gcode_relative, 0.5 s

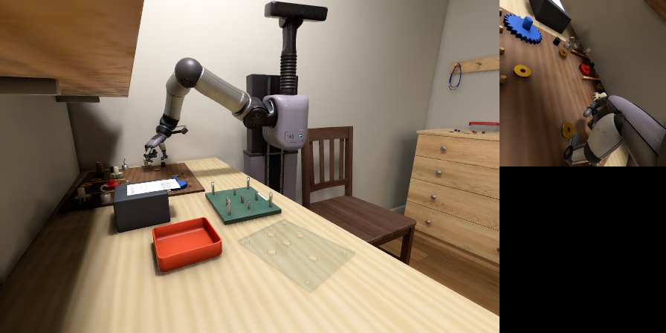R -49 -537 826, 0 0 -100, 57 -82 0, 22, tips 14 15 90, 14 64 92, 5 36 62, -8 34 55. Base. Camera 945 -478 1043, -92 32 -25, 33 95 0

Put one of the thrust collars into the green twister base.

G91 G1 X-0.4 Y-1.6 Z-2.2 A0.1 B-0.2 C-0.2 S22.0
